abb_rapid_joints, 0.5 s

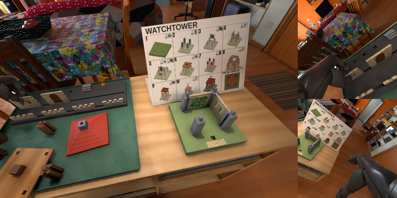R joints 150 81 -78 100 -79 103 -169, 429 -431 307, 0 0 -100, 98 22 0, 96, tips 15 -12 123, 21 106 124, 4 106 125, -13 107 122, -28 104 102. L joints 111 95 -83 93 79 -64 19, 493 604 76, 0 0 -100, -94 -33 0, 1, tips 15 -38 124, 24 -53 126, 7 -54 124, -10 -40 63, -21 -40 56. Torso joints 88. Base. Camera 249 17 421, 65 16 -74, 17 -98 -6
T_ROB_R: MoveAbsJ [149.9,81.3,-77.9,99.7,-79.1,103.4,-169.4], vmax, fine, tool0;
T_ROB_R: g_MoveTo 96.0;
T_ROB_R: Set_thumb [15.0,-12.1,123.1];
T_ROB_R: Set_index [21.1,105.6,124.2];
T_ROB_R: Set_middle [4.0,106.3,125.3];
T_ROB_R: Set_ring [-12.5,106.7,121.6];
T_ROB_R: Set_little [-28.1,104.4,102.2];
T_ROB_L: MoveAbsJ [111.4,95.5,-82.7,93.3,78.9,-64.2,18.9], vmax, fine, tool0;
T_ROB_L: g_MoveTo 0.9;
T_ROB_L: Set_thumb [15.3,-37.7,124.1];
T_ROB_L: Set_index [24.3,-53.4,126.2];
T_ROB_L: Set_middle [6.8,-53.8,124.5];
T_ROB_L: Set_ring [-9.9,-40.1,62.9];
T_ROB_L: Set_little [-21.5,-39.6,56.2];
Set_torso [87.8];
Set_base [0.0,0.0,0.0];

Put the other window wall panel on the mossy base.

T_ROB_R: Set_thumb [14.9,-12.0,123.1];
T_ROB_L: MoveAbsJ [112.7,94.7,-79.8,92.4,79.2,-68.3,17.9], vmax, fine, tool0;
T_ROB_L: g_MoveTo 0.0;
T_ROB_L: Set_thumb [17.0,-56.6,116.6];
T_ROB_L: Set_index [21.3,-41.3,122.0];
T_ROB_L: Set_middle [6.0,-47.1,121.1];
T_ROB_L: Set_ring [-9.8,-41.2,57.6];
T_ROB_L: Set_little [-21.0,-40.6,52.4];
Set_base [-0.2,0.0,0.0];
